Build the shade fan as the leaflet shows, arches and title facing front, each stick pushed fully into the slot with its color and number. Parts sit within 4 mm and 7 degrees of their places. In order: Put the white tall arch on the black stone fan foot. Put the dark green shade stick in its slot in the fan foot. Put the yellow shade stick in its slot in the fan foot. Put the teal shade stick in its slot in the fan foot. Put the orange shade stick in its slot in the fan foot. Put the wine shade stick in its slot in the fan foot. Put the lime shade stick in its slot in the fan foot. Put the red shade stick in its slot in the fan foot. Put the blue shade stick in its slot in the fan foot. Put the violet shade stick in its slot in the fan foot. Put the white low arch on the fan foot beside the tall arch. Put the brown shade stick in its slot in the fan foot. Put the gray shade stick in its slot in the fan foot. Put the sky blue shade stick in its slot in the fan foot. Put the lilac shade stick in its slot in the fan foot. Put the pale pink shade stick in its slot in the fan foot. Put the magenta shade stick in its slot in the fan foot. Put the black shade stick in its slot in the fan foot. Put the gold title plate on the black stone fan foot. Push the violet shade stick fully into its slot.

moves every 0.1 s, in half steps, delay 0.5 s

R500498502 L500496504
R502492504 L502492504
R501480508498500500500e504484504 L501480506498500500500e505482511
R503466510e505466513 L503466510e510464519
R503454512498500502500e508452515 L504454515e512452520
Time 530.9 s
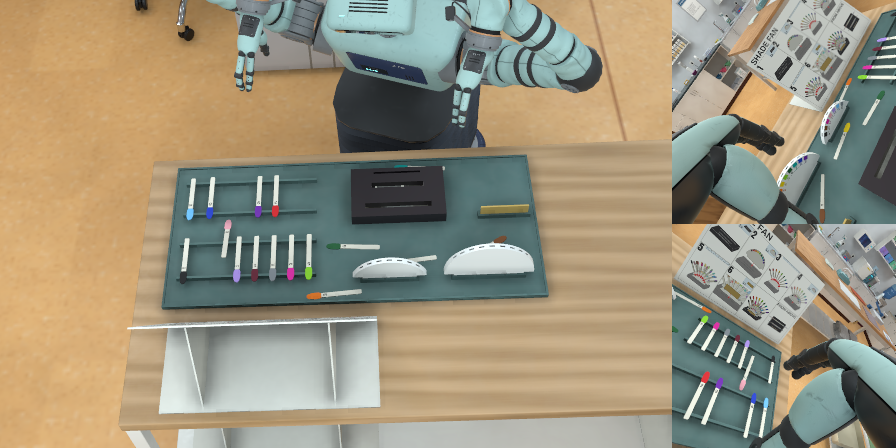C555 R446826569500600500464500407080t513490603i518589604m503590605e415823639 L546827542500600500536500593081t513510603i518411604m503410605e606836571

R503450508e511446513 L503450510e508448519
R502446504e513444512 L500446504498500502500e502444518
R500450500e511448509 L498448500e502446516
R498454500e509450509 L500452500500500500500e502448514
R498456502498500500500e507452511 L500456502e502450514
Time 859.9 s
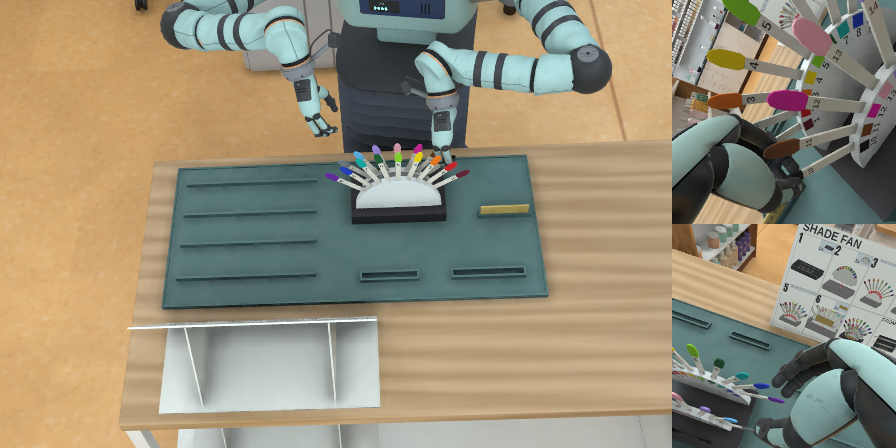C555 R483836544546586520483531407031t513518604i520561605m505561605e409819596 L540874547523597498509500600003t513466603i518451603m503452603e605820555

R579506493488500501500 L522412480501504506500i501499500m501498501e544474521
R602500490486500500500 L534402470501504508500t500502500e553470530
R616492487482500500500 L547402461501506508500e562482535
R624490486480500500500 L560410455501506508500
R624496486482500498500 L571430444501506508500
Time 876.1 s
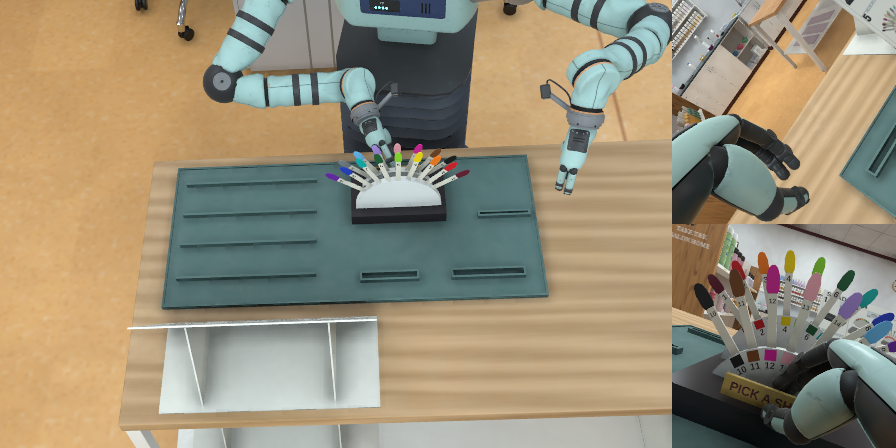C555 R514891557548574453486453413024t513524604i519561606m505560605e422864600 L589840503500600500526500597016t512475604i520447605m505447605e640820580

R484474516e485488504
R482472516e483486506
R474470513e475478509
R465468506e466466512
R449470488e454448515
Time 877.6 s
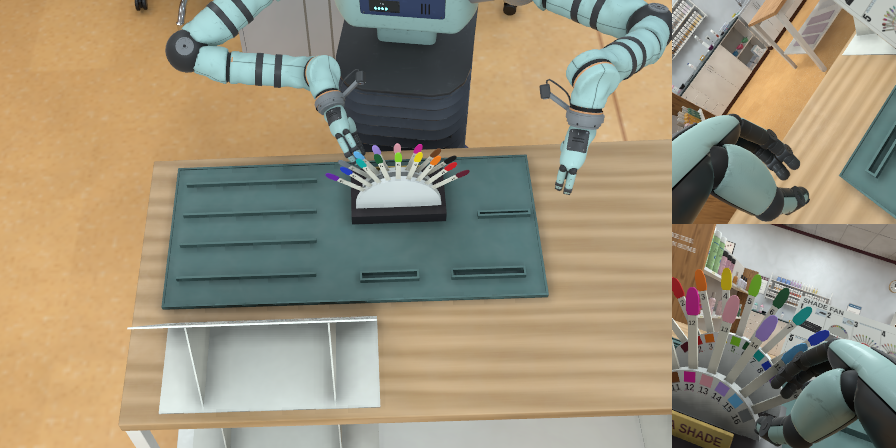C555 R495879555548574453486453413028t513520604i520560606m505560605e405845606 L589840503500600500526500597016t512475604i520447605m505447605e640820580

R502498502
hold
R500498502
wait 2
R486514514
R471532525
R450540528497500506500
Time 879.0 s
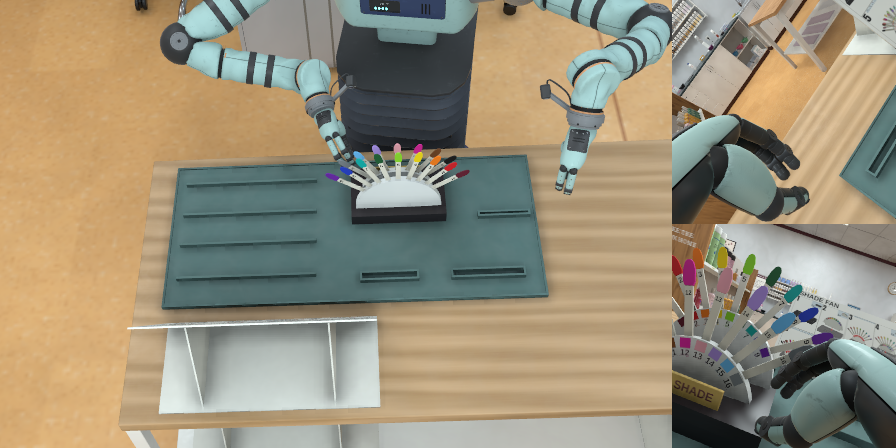C555 R485887560544575451488451414028t513520604i520560606m505560605e399844616 L589840503500600500526500597016t512475604i520447605m505447605e640820580

R432442458494498515500
R447458470495500511500
R460472481497500508500
R479486491498500504500
R494494499
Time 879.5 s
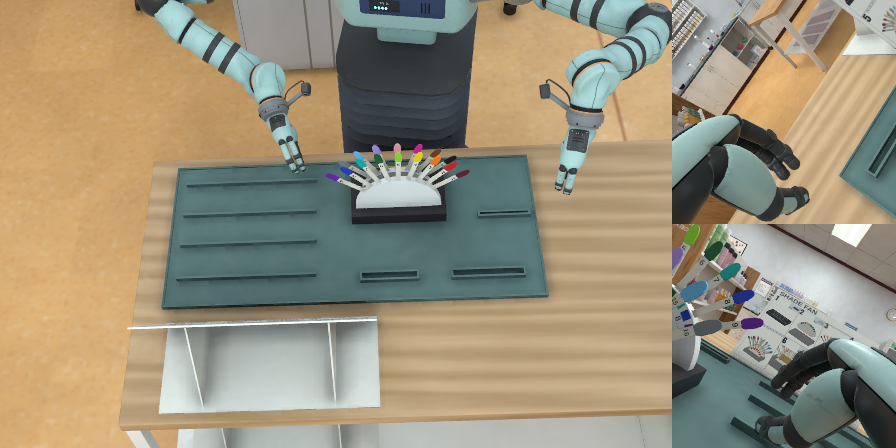C555 R457875548531579447501444417028t513520604i520560606m505560605e391821629 L589840503500600500526500597016t512475604i520447605m505447605e640820580

hold
hold
hold
hold
R519490496501494494500
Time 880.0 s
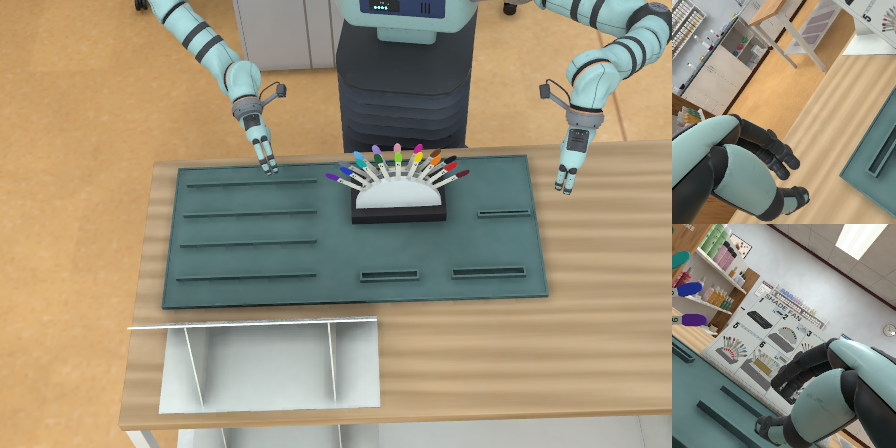C555 R449871544528579446504443418028t513520604i520560606m505560605e391815634 L589840503500600500526500597016t512475604i520447605m505447605e640820580

R537480492501490488500
R550472490502486484500
R556470486502484482500
R558480487502484482500
R555492490502486484500e508516463
R545504495501490488500
R534510498501494494500
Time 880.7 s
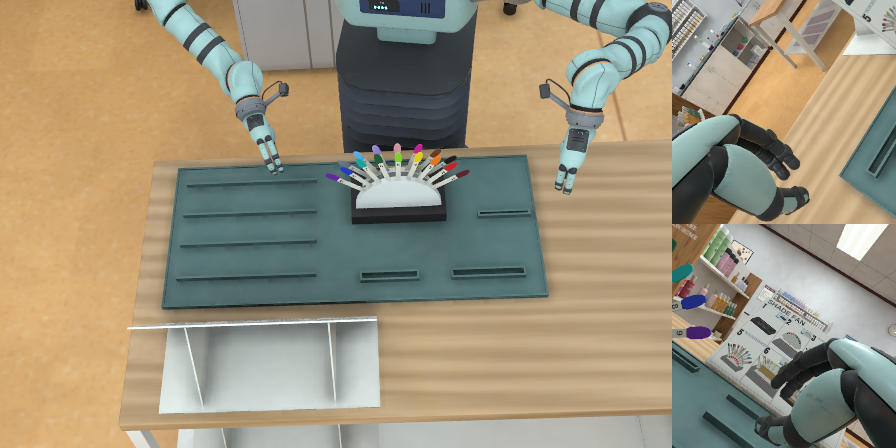C555 R455868542535578448505443418028t513520604i520560606m505560605e391816630 L589840503500600500526500597016t512475604i520447605m505447605e640820580

R518506500
R504500502500500498500
hold
hold
R504502500
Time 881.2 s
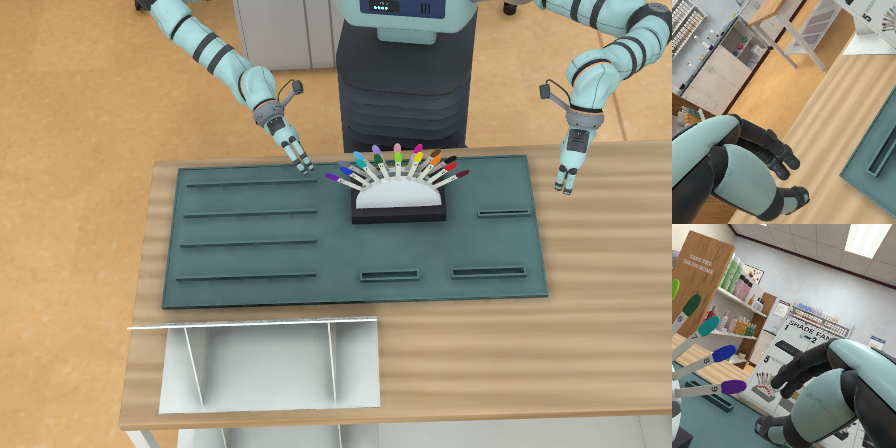C555 R470866539552573455507444417028t513520604i520560606m505560605e393821622 L589840503500600500526500597016t512475604i520447605m505447605e640820580

R510506497
R510506499
R508504501
R506500501
R506500501
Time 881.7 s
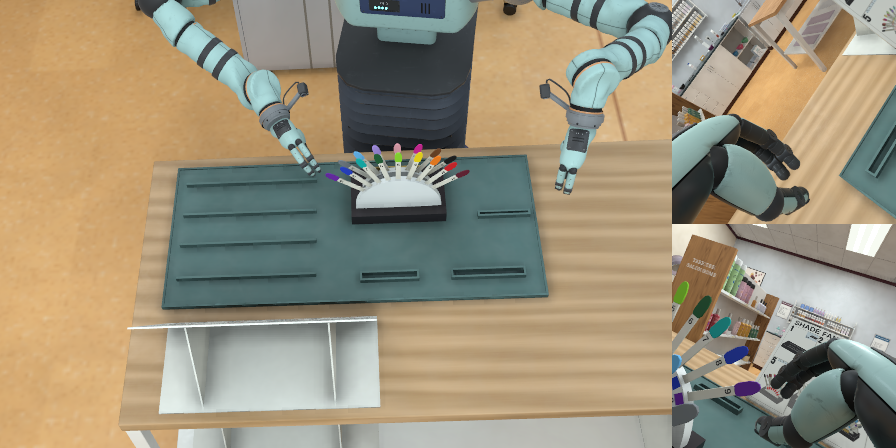C555 R472867539553573456507444417028t513520604i520560606m505560605e394822621 L589840503500600500526500597016t512475604i520447605m505447605e640820580

R506500501
R504500500
hold
R502498502
hold
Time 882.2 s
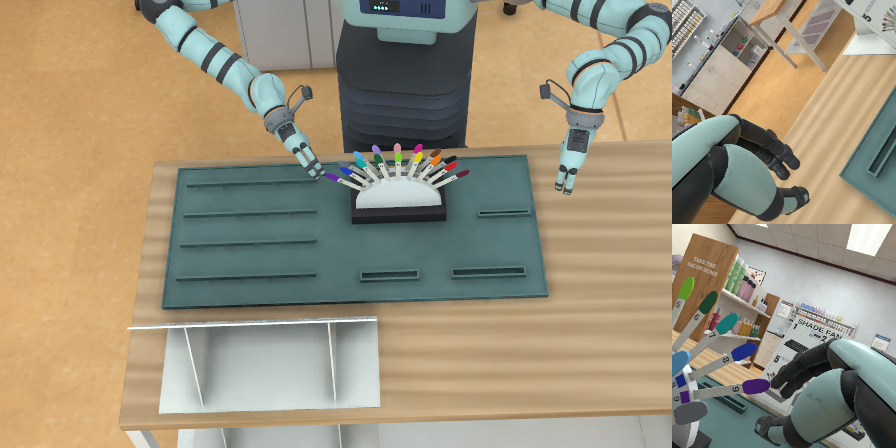C555 R474869539553573456507445417028t513520604i520560606m505560605e395824619 L589840503500600500526500597016t512475604i520447605m505447605e640820580

Ri500500499
hold
R502498502
R504498502
R504498502
R504500500
Ri501499501
hold
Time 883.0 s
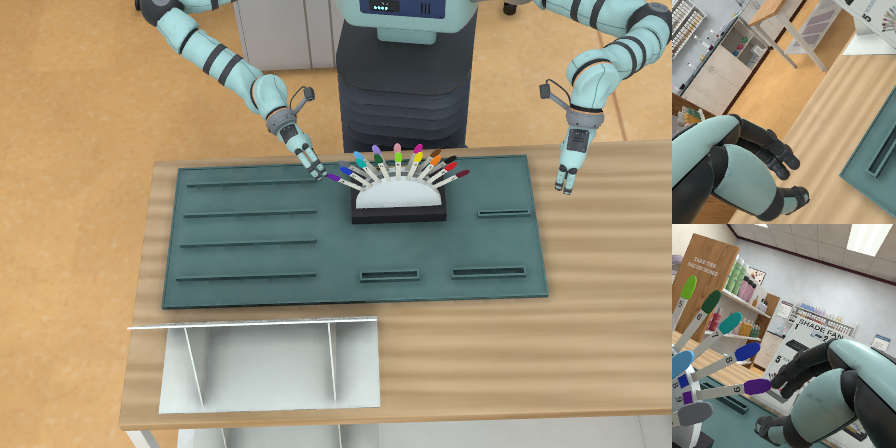C555 R475870538553573456507444417028t513519604i520560605m505560605e395824618 L589840503500600500526500597016t512475604i520447605m505447605e640820580

hold
R502498502i500499500
R502496502
R494490503
R484484502
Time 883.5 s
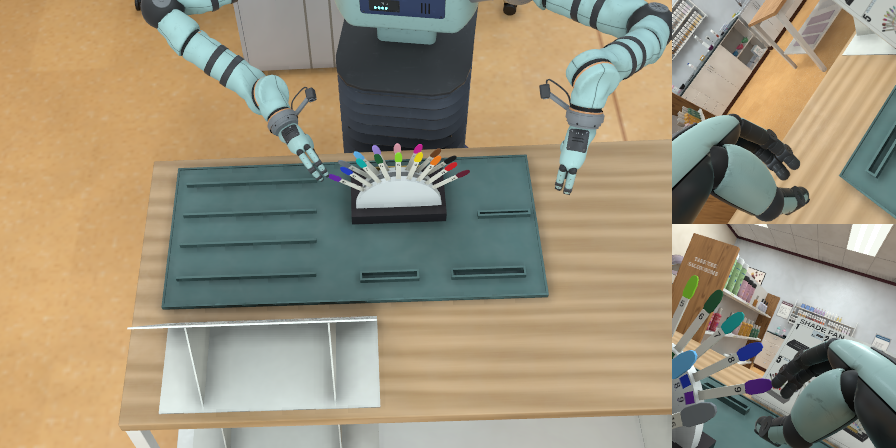C555 R475870538553572455507444417028t513519604i520560606m505560605e395825617 L589840503500600500526500597016t512475604i520447605m505447605e640820580

R471476503
R463472504
R449468506
R437464507
R431466508
R429470508
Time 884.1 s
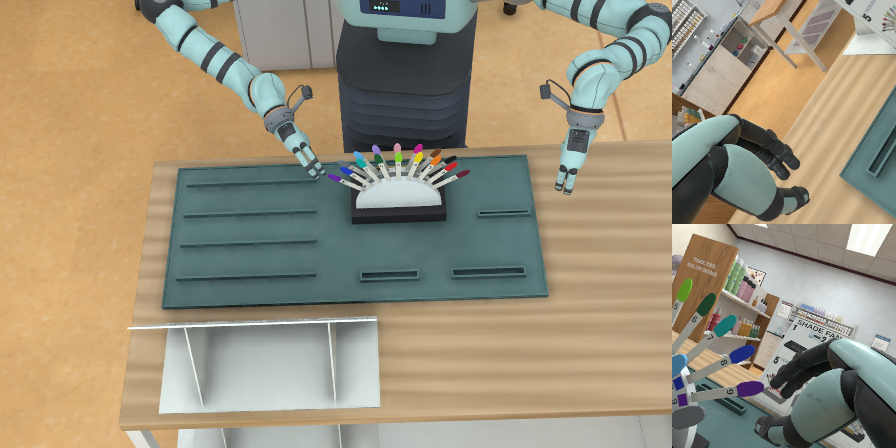C555 R472867538553573456507445417027t513519604i520559605m505560605e394822621 L589840503500600500526500597016t512475604i520447605m505447605e640820580

R429472508
R433472508
R447476508
R461482506
R480488502
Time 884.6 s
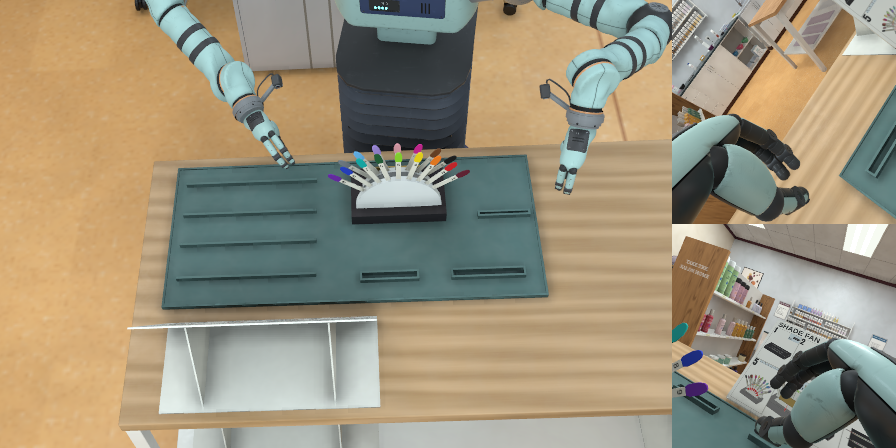C555 R453858540553573456507444417027t513519604i520559605m505560605e390816635 L589840503500600500526500597016t512475604i520447605m505447605e640820580

R496494502
hold
hold
hold
hold
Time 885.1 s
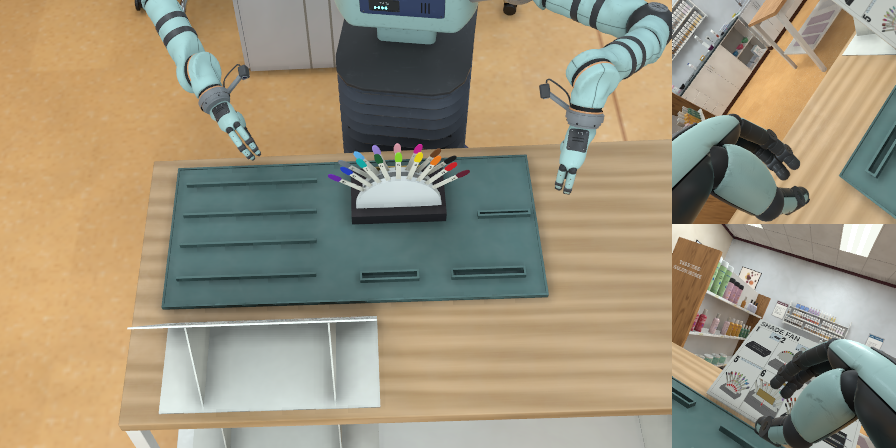C555 R442854541553573456507445417027t513519604i520559605m505560605e389819645 L589840503500600500526500597016t512475604i520447605m505447605e640820580

hold
hold
R502496502
hold
hold
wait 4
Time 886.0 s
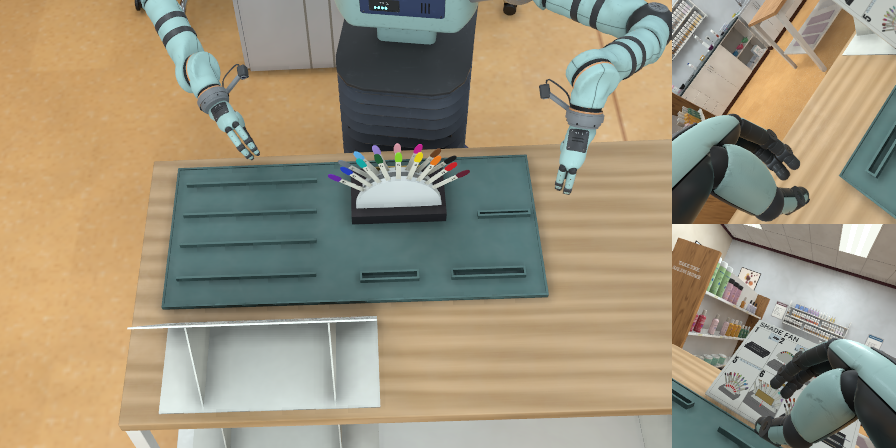C555 R442853541553573456507444417027t513519604i520559605m505560605e389819645 L589840503500600500526500597016t512475604i520447605m505447605e640820580

hold
hold
hold
hold
hold
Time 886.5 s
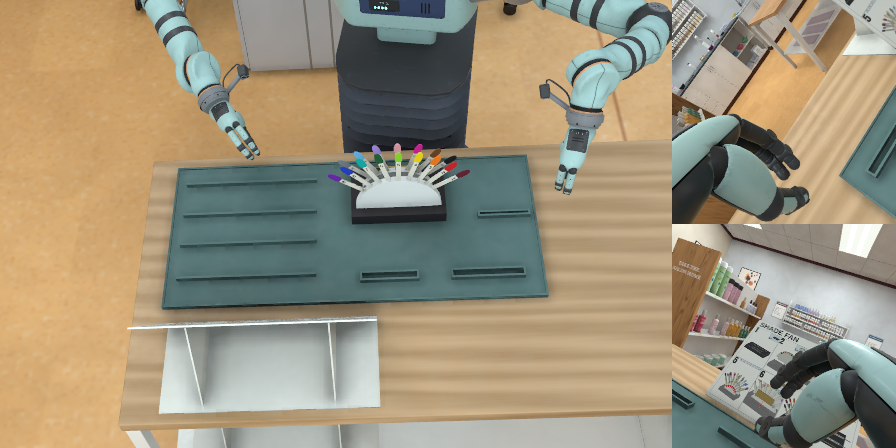C555 R442853541553573456507444417027t513519604i520559605m505560605e389819645 L589840503500600500526500597016t512475604i520447605m505447605e640820580

hold
hold
hold
hold
hold
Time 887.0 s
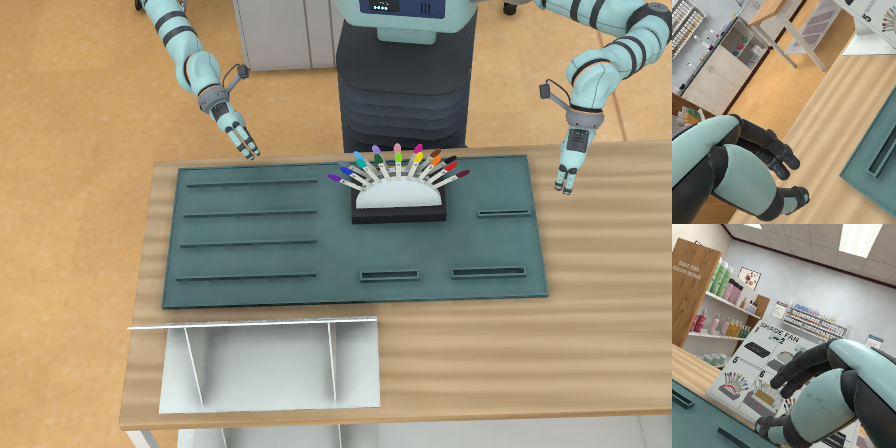C555 R442853541553573456507444417027t513519604i520559605m505560605e389819645 L589840503500600500526500597016t512475604i520447605m505447605e640820580

done
